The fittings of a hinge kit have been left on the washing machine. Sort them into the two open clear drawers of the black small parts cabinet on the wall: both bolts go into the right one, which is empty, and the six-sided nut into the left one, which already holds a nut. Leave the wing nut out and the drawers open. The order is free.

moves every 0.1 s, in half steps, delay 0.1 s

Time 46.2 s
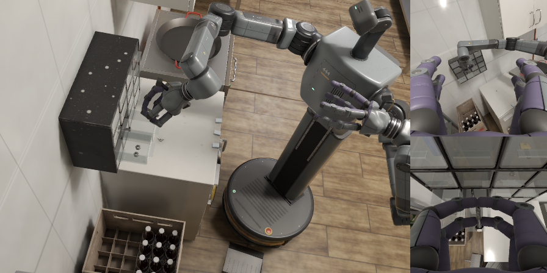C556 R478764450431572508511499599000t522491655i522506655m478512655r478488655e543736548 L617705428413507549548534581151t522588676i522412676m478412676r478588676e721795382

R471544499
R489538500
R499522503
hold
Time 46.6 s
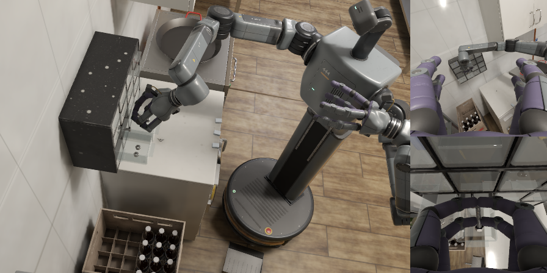C556 R472773450431572509512500599000t522491655i522506655m478512655r478488655e542739547 L617705428413507549548534581151t522588676i522412676m478412676r478588676e721795382

hold
R500502500
hold
hold
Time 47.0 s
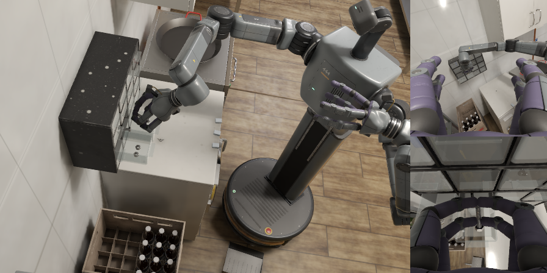C556 R472773450431572508512500599000t522491655i522506655m478512655r478488655e542740547 L617705428413507549549534581151t522588676i522412676m478412676r478588676e721795382

R502496499t500501499i500497498m500497498r500503498
R502494499t500493501i500507499m500504499r500496499
R501494502t500485502i500518501m500512501r500488501
Rt500482503i500521501m500515501r500485501
hold
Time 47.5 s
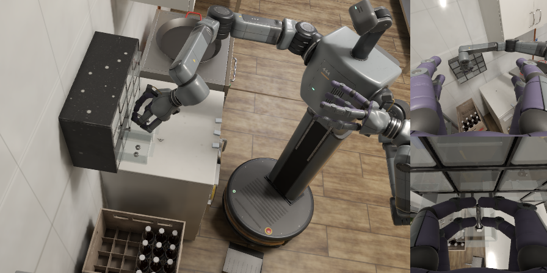C556 R473772450431572508512500599008t522484656i522512655m478516655r478484655e542740547 L617705428413507549549534581151t522588676i522412676m478412676r478588676e721795382

Rt500494500
Rt500496498i500507500m500506500r500494500
R516488497t500492504i500513510m500513510r500487510
R543468493500498500500t500485516i500515518m500515518r500485518
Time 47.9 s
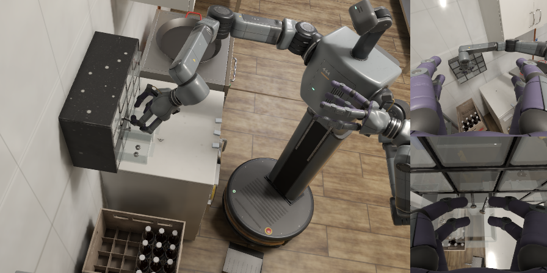C556 R473772450431572508512500599037t522471657i522528656m478528656r478472656e542740547 L617705428413507549549534581151t522588676i522412676m478412676r478588676e721795382

R569462484500494500500t500485518
R587474476500492500500i500509510m500509510r500491510
R594486471500490500500m500504504r500496504
R595490468502490499500i500503502
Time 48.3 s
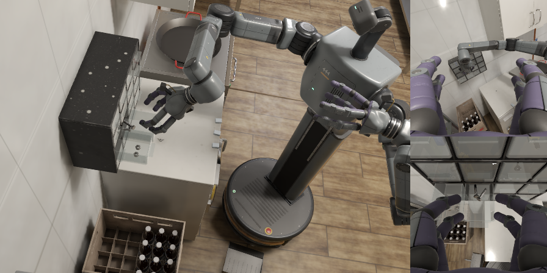C556 R486766447430572505507500600070t522455675i522544674m478544674r478456674e543737547 L617705428413507549549534581151t522588676i522412676m478412676r478588676e721795382

R594492466502490499500
R592492467499488498500t500499500
R569494477499492498500
R531496491
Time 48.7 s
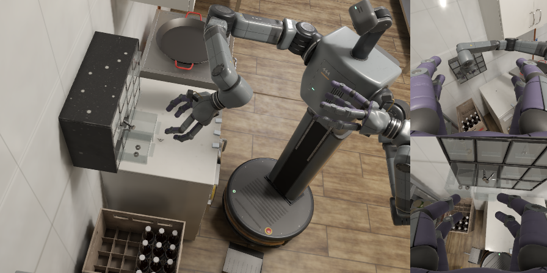C556 R507764439430572499499500600074t522454675i522547676m478547675r478453676e543736544 L617705427413507549549534581151t522588676i522412676m478412676r478588676e721795382

hold
hold
hold
hold
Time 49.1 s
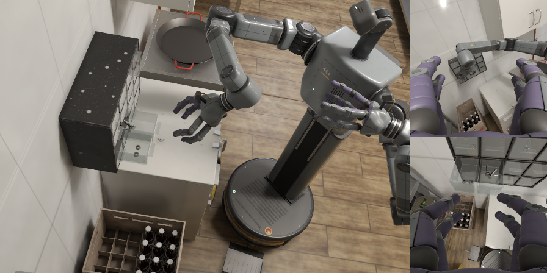C556 R511764438431572498498500600075t522453676i522547676m478547676r478453676e543736542 L617705428413507549549534581151t522588676i522412676m478412676r478588676e721795382

hold
hold
hold
hold
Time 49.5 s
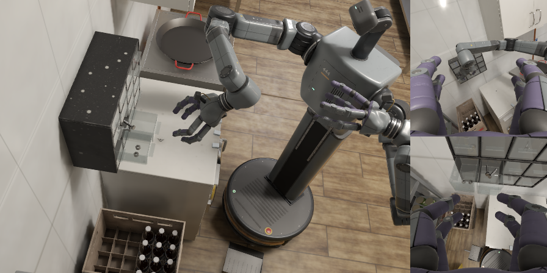C556 R511764438431572498498500600075t522453676i522547676m478547676r478453676e543736542 L617705428413507549549534581151t522588676i522412676m478412676r478588676e721795382

hold
hold
hold
hold
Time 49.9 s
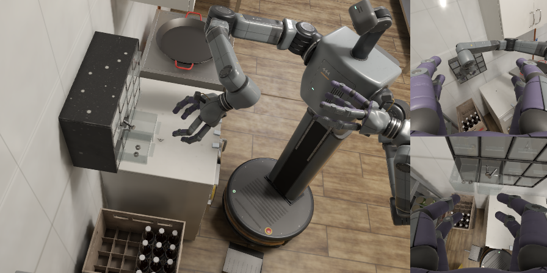C556 R511764438431572498498500600075t522453676i522547676m478547676r478453676e543736542 L617705428413507549549534581151t522588676i522412676m478412676r478588676e721795382

hold
hold
hold
hold
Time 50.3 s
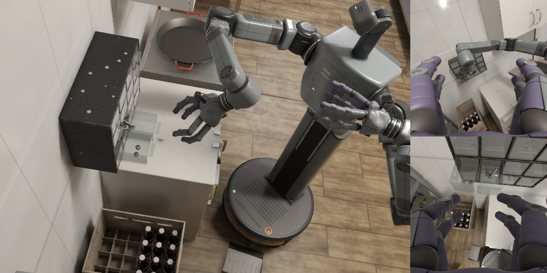C556 R511764438431572498498500600075t522453676i522547676m478547676r478453676e543736542 L617705428413507549549534581151t522588676i522412676m478412676r478588676e721795382

done
